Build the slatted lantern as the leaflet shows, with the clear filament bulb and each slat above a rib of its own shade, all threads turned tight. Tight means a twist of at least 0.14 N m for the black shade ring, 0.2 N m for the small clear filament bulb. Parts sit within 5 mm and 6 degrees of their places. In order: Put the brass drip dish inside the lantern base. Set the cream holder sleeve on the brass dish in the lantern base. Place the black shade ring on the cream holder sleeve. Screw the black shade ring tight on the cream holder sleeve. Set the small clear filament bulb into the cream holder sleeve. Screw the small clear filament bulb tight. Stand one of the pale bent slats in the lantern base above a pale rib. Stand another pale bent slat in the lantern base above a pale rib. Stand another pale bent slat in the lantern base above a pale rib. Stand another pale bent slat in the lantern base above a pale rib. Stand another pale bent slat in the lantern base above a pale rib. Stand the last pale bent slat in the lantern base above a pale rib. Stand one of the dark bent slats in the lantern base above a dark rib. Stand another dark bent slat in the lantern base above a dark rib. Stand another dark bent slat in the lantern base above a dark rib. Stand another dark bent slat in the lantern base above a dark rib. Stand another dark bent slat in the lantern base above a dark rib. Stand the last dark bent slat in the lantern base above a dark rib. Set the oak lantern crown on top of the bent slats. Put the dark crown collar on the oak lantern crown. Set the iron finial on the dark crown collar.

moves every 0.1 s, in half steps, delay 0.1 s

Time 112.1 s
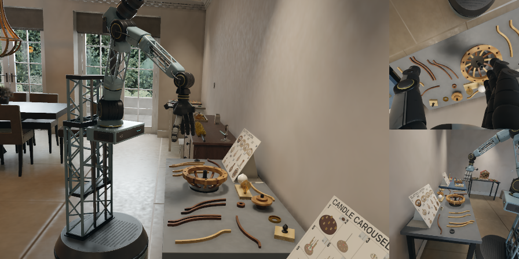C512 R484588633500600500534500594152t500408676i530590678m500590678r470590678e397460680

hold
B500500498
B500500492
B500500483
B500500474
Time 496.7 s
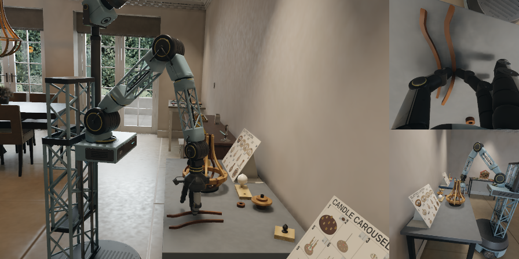C512 R505659570501600500478500598004t500485675i530603673m500512677r470605672e467485598

R493482468500572500500
R493486468500574502500
R495490468500574502500i500499500r500499501
R495492468500574500500
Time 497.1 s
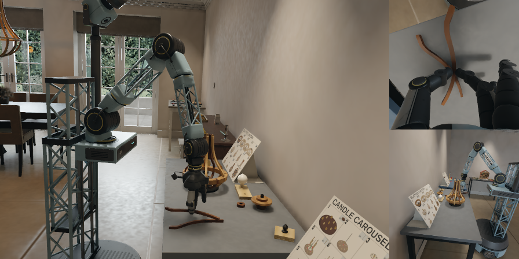C512 R504656564500600501530499595004t500485675i530608670m500512677r470603673e467484602

R493494466498574500500i500498501r500499500e517510522
R493496468500574500500i500495503r500503498e519512525
R495498468500574502500e521516521
R493500468500576502500r500499500e521518517
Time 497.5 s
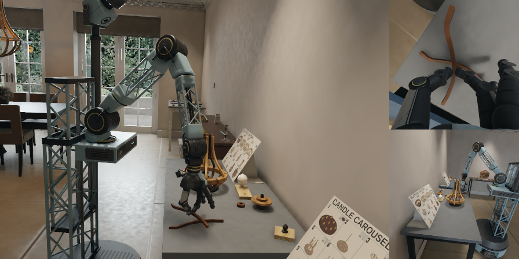C512 R503655557501600501576499565004t500485675i530604673m500512677r470603673e470486606

R493500468500576500500r500498501e523518517
R493500468498574500500
R493502468498574500500r500497501
R493504468500574500500
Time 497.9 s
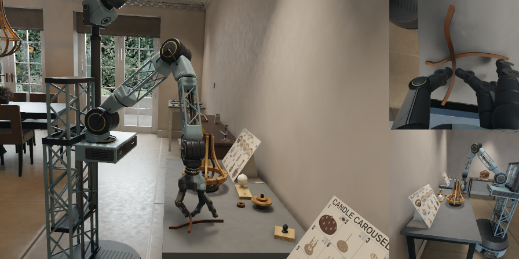C512 R502654551500600501597499522004t500485675i530601674m500512677r470603673e474490609

R493506468500574500500
R493508468500574500500r500496502e528532511
R495508468500574500500e530534513
R493512468500574500500
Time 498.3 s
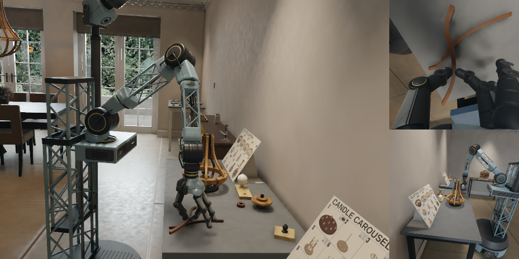C512 R501656544501600501595500468004t500485675i530601674m500512677r470599675e479495611

R493516468500574500500
R495520472500570500500
R495524478500560500500e528540501
R496528486498542500500e524536501
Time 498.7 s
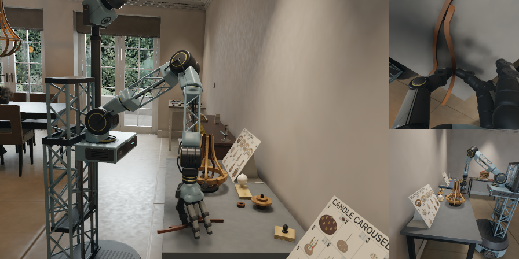C512 R500659537501600501561501421004t500485675i530601674m500512677r470596676e485503612

R498528494498524500500
R500526498500512500500
R500522498
R502514500
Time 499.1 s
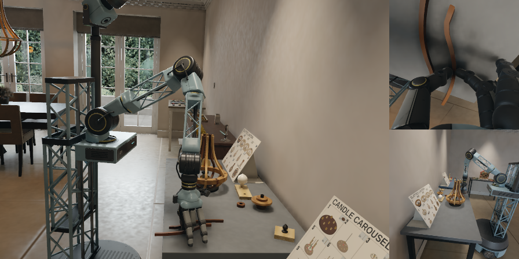C512 R499665536500600501546501411004t500485675i530601674m500512677r470596676e489509611

hold
hold
hold
Rt500505498m500493497r500499500
R500502500t500501500m500499500r500501500
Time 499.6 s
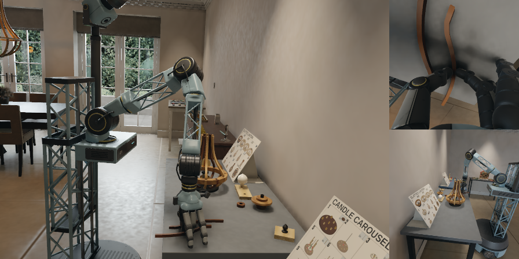C512 R499666536501600501547501412004t500485675i530601674m500512677r470596676e490510610

Rt500499500m500501500r500501500
R500498500
R500488500t500498500m500500499r500499500
R498472498500502500500t500498500m500500499
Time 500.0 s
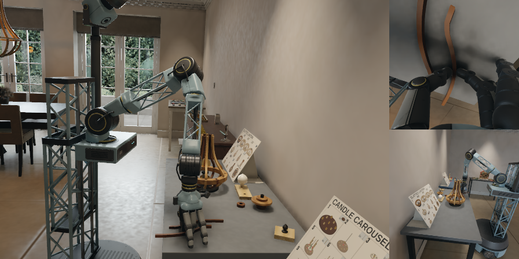C512 R499666536500600501547501412008t500483676i530601674m500514678r470597676e490510610

R488456496500506500500t500494500i500502499m500505500r500501499
R472446493500512500500t500494500i500512492m500507500r500515491
R441444484500524500500i500517488m500506501r500519489e476462507
R415454477500534500500i500517488r500519488e476468495
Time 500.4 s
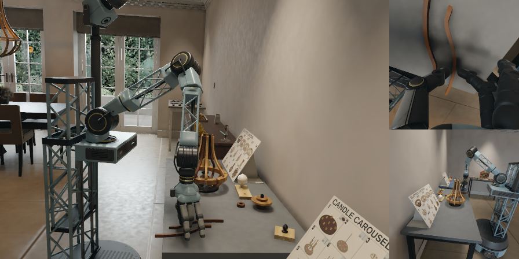C512 R495657535501600501541500409017t500478676i530607670m500519677r470603672e486504612

R401488473500538500500i500512490r500516489e483486471
R401524475502538502500t500499500i500507494m500501500r500511492
R423548480502530502500i500503497
R452556487500520502500i500505496r500502498
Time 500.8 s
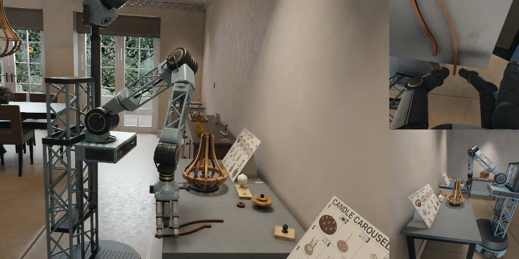C512 R475656529501600501515501401021t500477676i530620661m500521678r470623659e483500607

R478552497500510500500r500502498
R494544498r500503497e517532479
R500530498r500504496e514524490
R500520502e508514494
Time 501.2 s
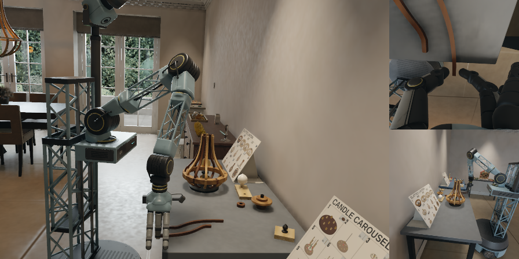C512 R471666528501600501509501400021t500476676i530624657m500521678r470622660e485507598

R500510500r500504496e502504496
Rr500503497e502502500
R500502500
hold
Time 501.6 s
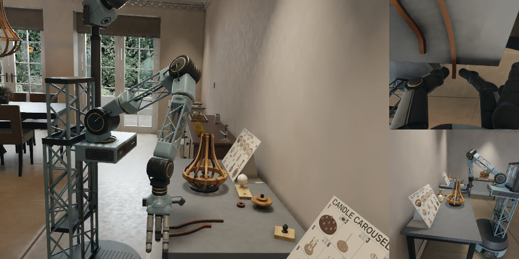C512 R471669528501600501509501400022t500476676i530625657m500521678r470621660e486509597

hold
Rr500503497
Rt500501500m500499500r500504496
Rt500504500m500495500r500504496
hold
Rt500504500m500495500
Rt500504500m500495500
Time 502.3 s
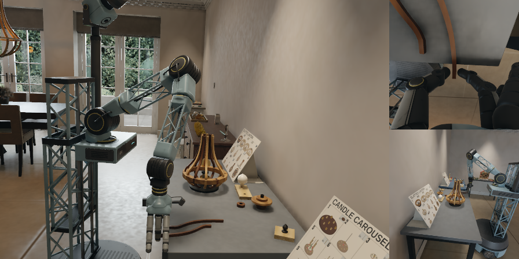C512 R471669528501600501509501400015t500479676i530625657m500517678r470620661e486509597

Rt500504500m500495500
Rt500504500m500495500
Rt500504500m500495500
Rt500501500i500499500m500497499r500504496
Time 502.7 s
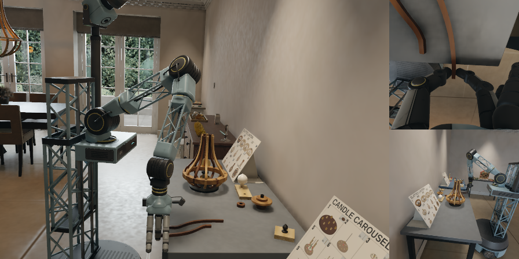C512 R471669528501600501509501400007t500483676i530625657m500513678r470620661e486509597

Rt500501499i500497503m500496498r500502498
R500498500i500494505r500500499
R500488500t500502499i500493506m500497498r500500499
R500476502i500496503r500501499
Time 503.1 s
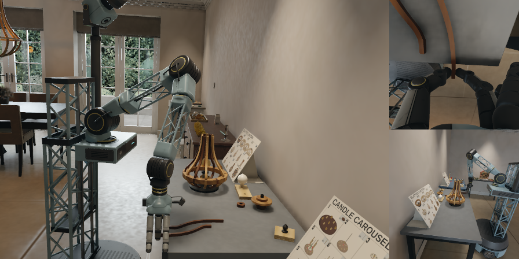C512 R471668528501600501509501400006t500483676i530620661m500512678r470617664e486509597

R502462502
R508448500
R514424500
R524406501i500504497r500503497e478452559
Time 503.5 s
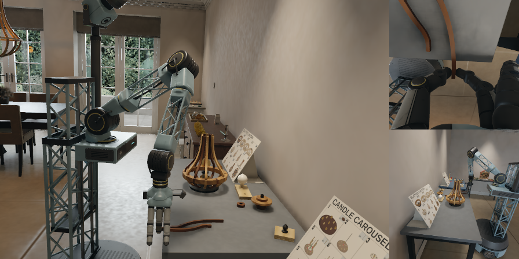C512 R472659528501600501509501400006t500483676i530614666m500512678r470615665e484504601

R534398503
R546402505
R556406504
R566410504e490478560
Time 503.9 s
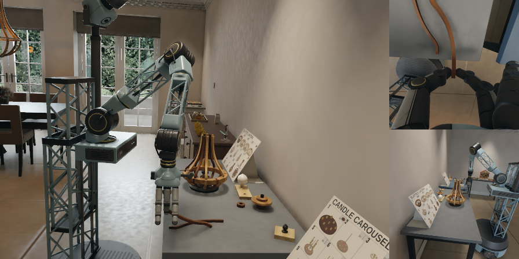C512 R480638529501600501508501400006t500483676i530617663m500512678r470612667e478493613

R576418506
R584426507
R586438507
R586446511500502500500e507508534
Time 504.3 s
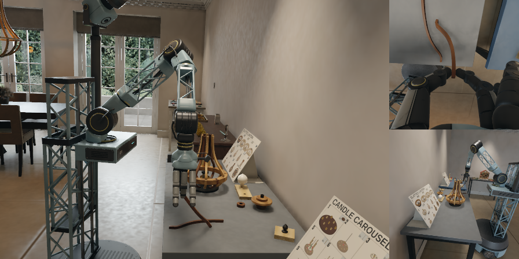C512 R496621530501600501508501400006t500483676i530618663m500512678r470612667e476490624

R577452528500510500500
R566456552500518500500
R560456576500526500500
R563456594500534500500e491500588
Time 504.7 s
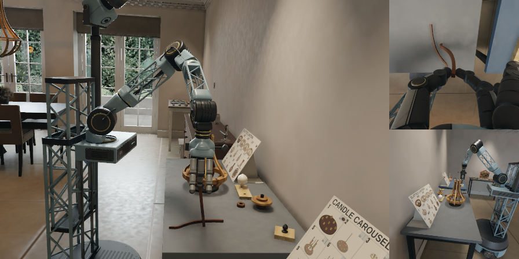C512 R511611538500600501499501400006t500483676i530618663m500512678r470612667e477490633

R561456604500538500500e489504596
R557458610502538500500e483506595
R553460612502540500500e479508591
R549462613502540502500e477510589
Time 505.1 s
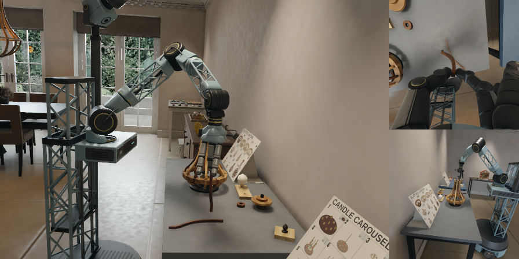C512 R523602561500600501472501404006t500483676i530618663m500512678r470612667e474491653

R546462615502542502500e475510587
R542464617502542500500e473512585
R538464619502544500500
R536466621502544502500m500498500
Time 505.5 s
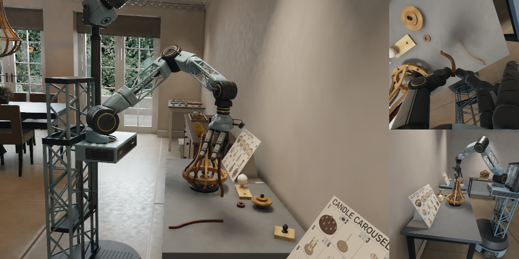C512 R532594585500600501444501417006t500483676i530618663m500512678r470612667e468493672

R532466621502544502500e466518577
R528468621502544500500e464522577
R524470623502544500500e462522575
R520470623502544500500e460522569
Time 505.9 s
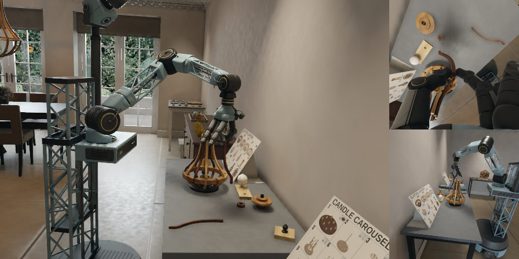C512 R539587611500600502420501440006t500483676i530618663m500513678r470612667e460497689

R514472626502542502500e458522567
R510476628504542500500e456524565
R504480628504542500500e452524563
R498484626502540500500e448524562
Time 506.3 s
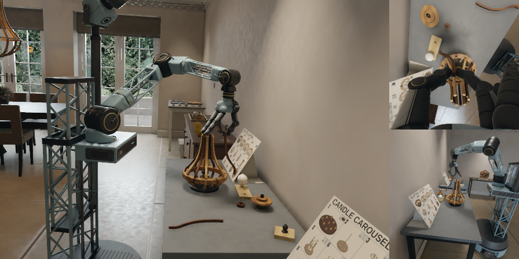C512 R541581638500600503405501468006t500483676i530618663m500513678r470612667e451502705

R486494622502538502500e444526562
R477504613502534500500e444526558
R472516581502526500500e451522546
R472522551502516500500e465516531
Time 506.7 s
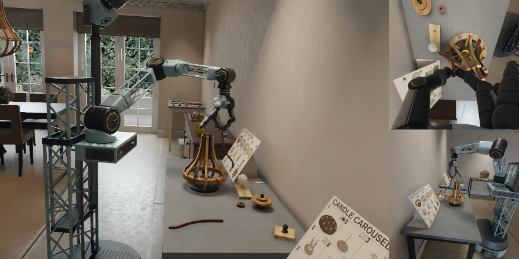C512 R538580663501600503400501494006t500483676i530618663m500513678r470612667e439508718

R481522521502508502500
R488516506
R494508500
R496504500
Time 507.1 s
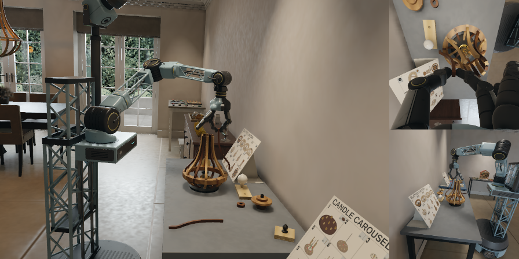C512 R534584668500600504400500499006t500483676i530618663m500513678r470612667e434510723

hold
hold
hold
R494502500498500500500t500504499m500495498r500506495
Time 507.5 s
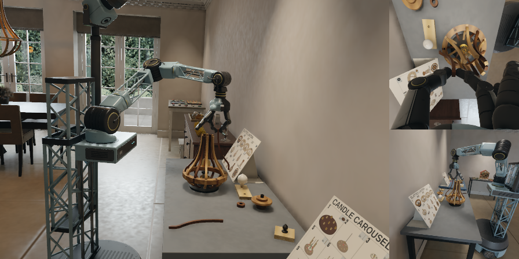C512 R534585668500600504400500499006t500483676i530618663m500513678r470612667e434510723

R488506500496500500500t500508497i500499500m500489495r500505496
R480510503492500502500t500512495i500497502m500483492r500502498
R476514503492500504500t500512495i500495504m500482492r500499500
R480514503494500502500i500496503r500498501
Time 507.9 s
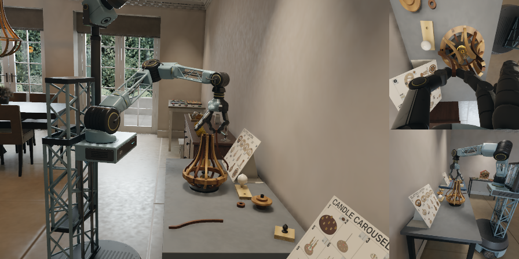C512 R531586668499600500400499499004t500485675i530612667m500512678r470611668e431511725

R486510500r500499500
R492506498i500498501
R496504498i500498501
hold
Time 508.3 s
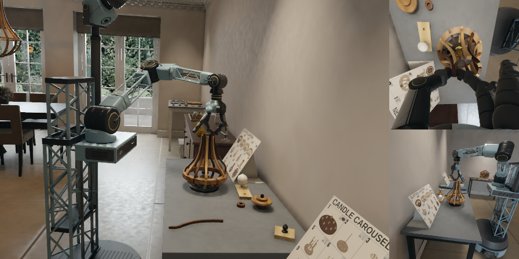C512 R528588668499600499400499499003t500485675i530609670m500512678r470603673e429513727

Ri500496502r500505497
Ri500495503
Ri500494503
Ri500495503
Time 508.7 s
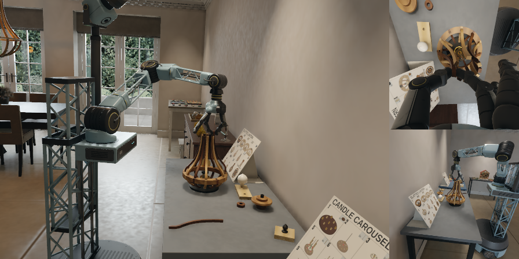C512 R528588668499600498400499499003t500485675i530605672m500512678r470606671e429513727

R500500500498500502500
Ri500496502
R500502500
hold
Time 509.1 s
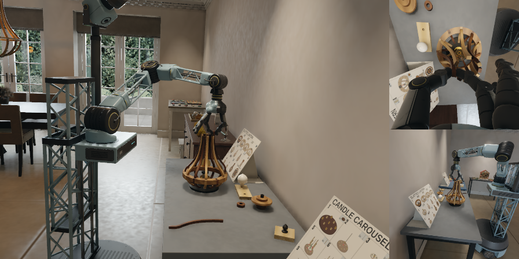C512 R528589669498600498400498499003t500485675i530599675m500512678r470608671e429513727

hold
Ri500498500
hold
Ri500498501
hold
R500502500
R500504500
R500508500498500498500
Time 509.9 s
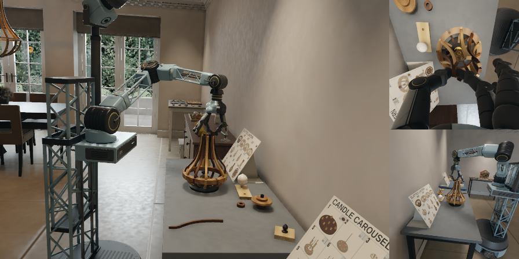C512 R528589669498600498400498499003t500485675i530596676m500512678r470608671e429514727

R500508500
R500508500500500500500
R500508498
R500506498
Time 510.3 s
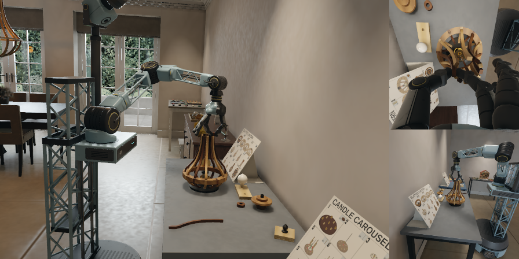C512 R528591669498600497400498499003t500485675i530595676m500512678r470608671e429514728

hold
hold
hold
R500506500e502510506
R500512500
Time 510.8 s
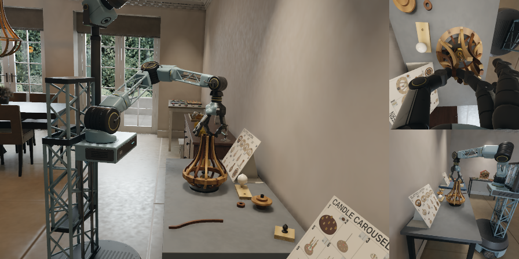C512 R528591668498600497400498499003t500485675i530595676m500512678r470608671e429515728

R500516498
R500514498
hold
R500504500
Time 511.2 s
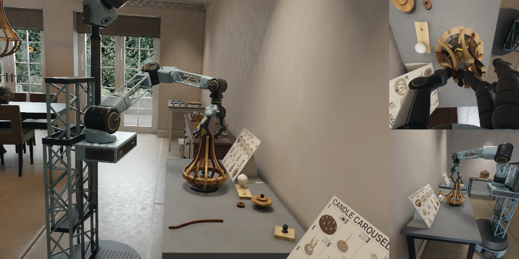C512 R528594668498600497400498499003t500485675i530595676m500512678r470608671e430517729

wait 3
Rt500507497m500488495
Rt500502499m500497499
R500500500t500499500m500501500
hold
Rt500499500
Rt500499500m500500499
Rt500496500m500503500
Rt500493500i500512493m500507500r500507495
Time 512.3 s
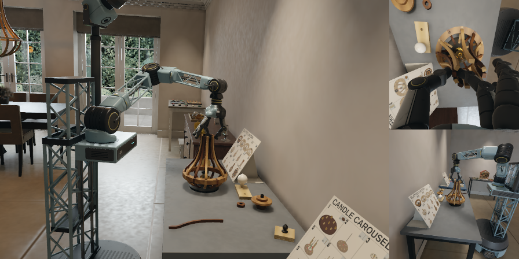C512 R528595668498600497400498499008t500483675i530595676m500514678r470608671e430517729

Rt500494500i500517491
Rt500497500i500523486m500504500r500513490
hold
Rt500501500r500509492
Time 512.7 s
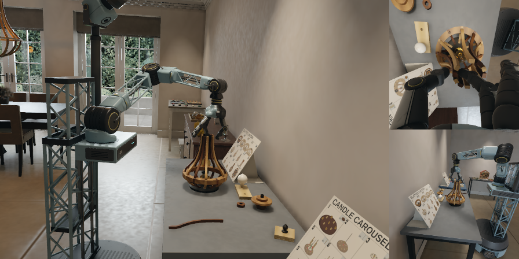C512 R528595668498600497400498499020t500477675i530613667m500520678r470614666e430517729

Ri500505496
Ri500505496r500504496
Ri500505496
R498496500t500501500i500504496m500498500
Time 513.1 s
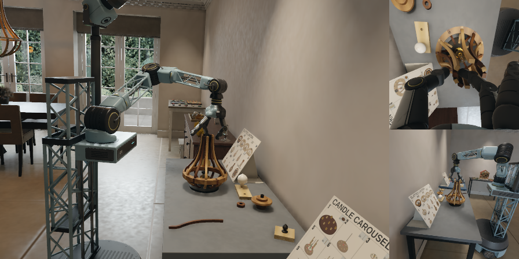C512 R528595668498600497400498499019t500478675i530620661m500520678r470619662e430517729

R500484500m500496499
R500472498t500499500m500501500
R500460494500498500500t500500501m500499500
R498456484500494500500t500505498i500497503m500492497r500503497
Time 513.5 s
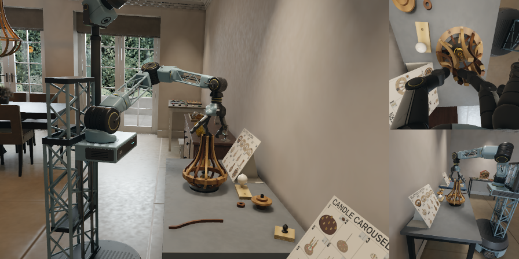C512 R528592668498600497400498499016t500478675i530624657m500518677r470620661e429515728

R493458460500482500500t500511496i500493506m500483493r500499501e501468478
R488470430500468500500t500501500i500501499m500501501r500505495e507460470
R481486401502456500500t500497502r500505496e515448456
R476502381502448500500t500495502e522442445
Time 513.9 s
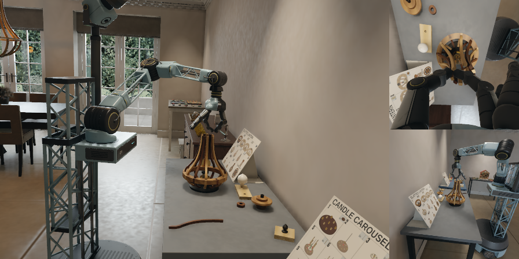C512 R527584661499600497401498486001t500484673i530620661m500508674r470619662e430508724

R474520375500444500500r500505496
R476534377500444500500r500504496
R476548381500442500500e540452429
R476556383500442500500e546460427
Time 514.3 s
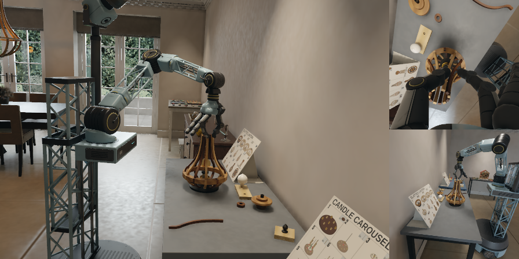C512 R522587635500600499414499449015t500480675i530625657m500517678r470623658e436496710

R477564389498442500500e550466422
R479568393498444500500e554470418
R481572401500446500500e556480418
R481572409500448500500e558488420
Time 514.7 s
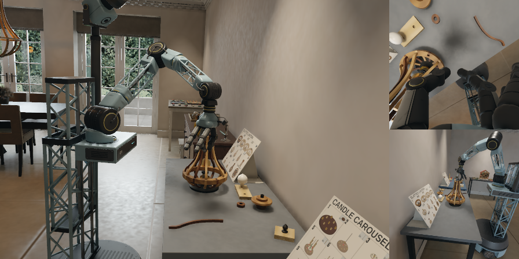C512 R518600612501600500443500418015t500480675i530625657m500518678r470625657e447488693

R483572414498452498500e558496422
R483574418498454498500e558502422
R484578420500454500500e560510418
R486580422500456500500e561516416
